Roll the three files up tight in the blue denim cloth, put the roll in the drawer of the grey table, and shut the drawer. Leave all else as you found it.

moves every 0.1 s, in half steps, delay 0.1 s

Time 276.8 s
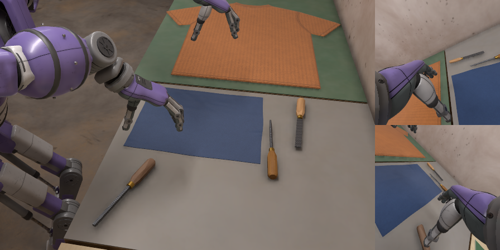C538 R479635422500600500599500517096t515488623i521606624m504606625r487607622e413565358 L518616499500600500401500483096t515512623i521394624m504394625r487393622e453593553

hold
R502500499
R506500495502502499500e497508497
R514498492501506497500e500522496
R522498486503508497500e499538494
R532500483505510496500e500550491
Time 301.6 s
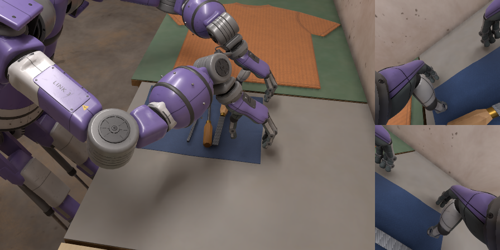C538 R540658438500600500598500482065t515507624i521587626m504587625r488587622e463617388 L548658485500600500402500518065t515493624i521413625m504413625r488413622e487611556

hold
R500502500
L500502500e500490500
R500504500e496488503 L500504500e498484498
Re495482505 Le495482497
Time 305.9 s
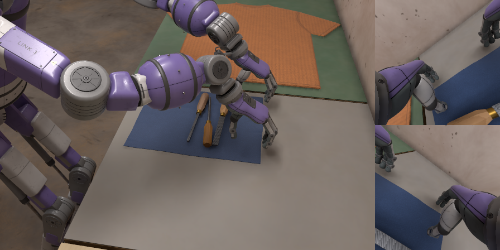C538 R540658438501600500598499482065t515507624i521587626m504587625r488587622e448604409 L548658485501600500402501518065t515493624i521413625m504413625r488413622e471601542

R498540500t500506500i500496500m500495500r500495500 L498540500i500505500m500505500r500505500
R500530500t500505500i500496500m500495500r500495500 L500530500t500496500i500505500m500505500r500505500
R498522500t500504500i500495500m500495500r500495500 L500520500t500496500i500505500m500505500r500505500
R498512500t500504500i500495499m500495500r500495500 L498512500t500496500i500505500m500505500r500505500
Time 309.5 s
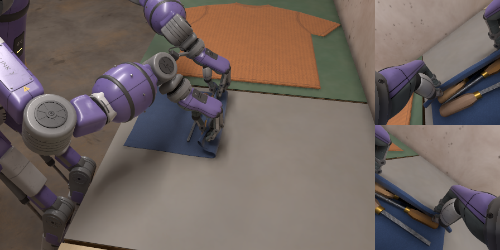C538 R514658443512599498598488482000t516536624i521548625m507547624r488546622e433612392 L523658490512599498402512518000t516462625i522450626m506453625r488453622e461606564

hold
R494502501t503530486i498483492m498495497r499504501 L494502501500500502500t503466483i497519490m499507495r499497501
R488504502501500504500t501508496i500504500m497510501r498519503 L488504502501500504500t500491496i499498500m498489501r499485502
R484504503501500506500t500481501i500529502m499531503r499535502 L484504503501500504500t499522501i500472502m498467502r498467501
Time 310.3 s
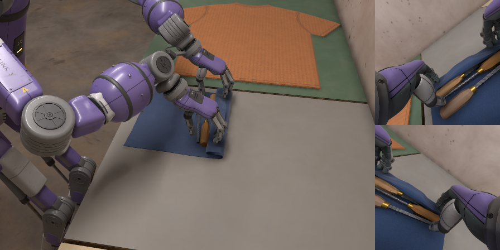C538 R509659444507600499598493482059t515509624i521582626m505584625r487582623e431613391 L518659490507600498402507518061t515492625i521417626m504416626r487419622e460606566

R453500509501500506500 L453500509501500506500t499500500
R449500509501500506500i500501500e488500488 L449502509501500508500t500499500e491494518
R449502509501500508500r500501500 L447502512501500508500
R447500510 L447500510501500506500
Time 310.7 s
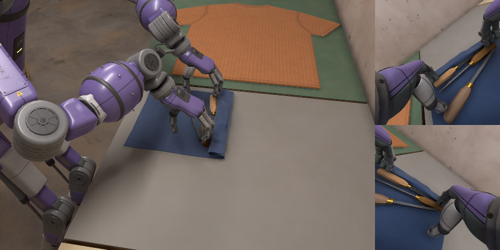C538 R499659446503600500598497481066t515506625i521587625m504587625r488587621e428614388 L507659492503600499402503518066t515493624i521413626m504413625r487413622e457605570

R441500513501500506500 L443502510
R431498513 L431498513502500502500
R421498514 L419498515
R419498515e477508488 L419496515e480500524
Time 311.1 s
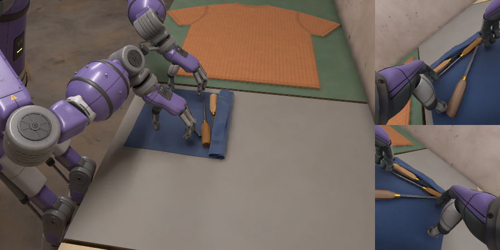C538 R485659448500600501598500481066t515506625i521587625m504587625r488587621e423616386 L494659495501600500402501518065t515493624i521413626m504413625r487413622e453607575

R425498514 L425498514
R437498511 L437498511
R455498508498500500500 L453500509
R476500504 L476498504
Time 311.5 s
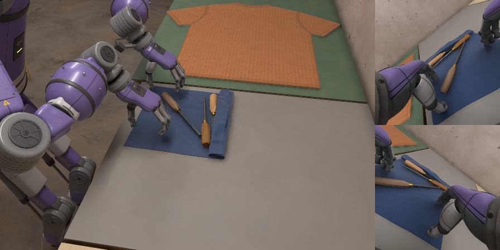C538 R470658451501600500598500481066t515506625i521587625m504587625r488587621e419618384 L479658498501600500402501518065t515493624i521413626m504413625r487413622e449607579

hold
hold
hold
hold
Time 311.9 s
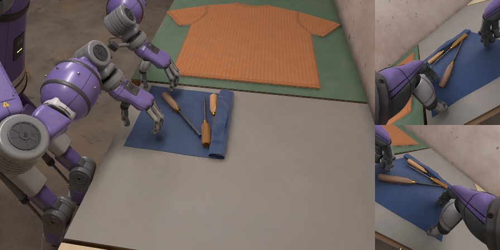C538 R469658451500600500598500481066t515506625i521587625m504587625r488587621e419618384 L477658498501600500402501518065t515493624i521413626m504413625r487413622e449608579

hold
R504474497 L502476500498498500500
R513450492 L504454497498496500500
R539456470e513466479 L510462488496484501500
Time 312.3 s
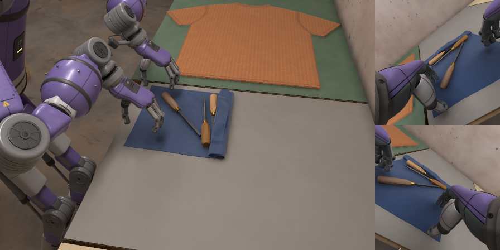C538 R470653451501600500598499481066t515506625i521587625m504587625r488587621e421617384 L478653498501600499401501517065t515493624i521413626m504413625r487413622e450606579

R568482449e503460471 L518484478494472499500
R587494433e497462470 L525498471494466499500
R591496433e498470476 L527504469494464499500
R591498433e503474483 L525506471492464499500e523524445
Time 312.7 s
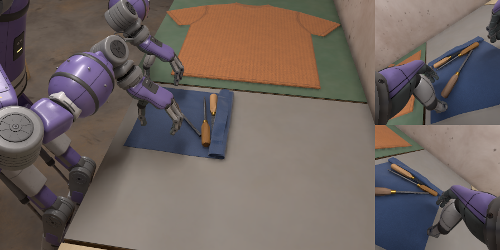C538 R486650438500600500598500481066t515506625i521587625m504587625r488587621e421609379 L482652492501600495400501494065t515493624i521413626m504413625r487413622e454611569

R589498433 L526504473492464499500
R587498433 L524504475494468499500
R589498433 L520504476494472499500
R590498435 L515502481496478499500
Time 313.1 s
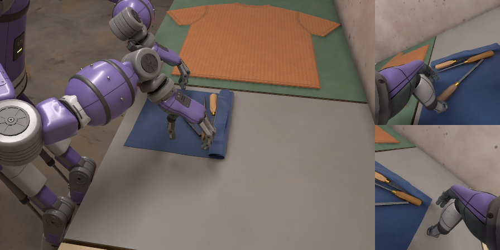C538 R505650424500600500598500481066t515506625i521587625m504587625r488587621e424605378 L487652487503599490404500471065t515493624i521413626m504413625r487413622e458615559

R590498435 L512502488496484499500
R582498438e531482515 L507502495498492500500
R572498446e531482517
R556498459
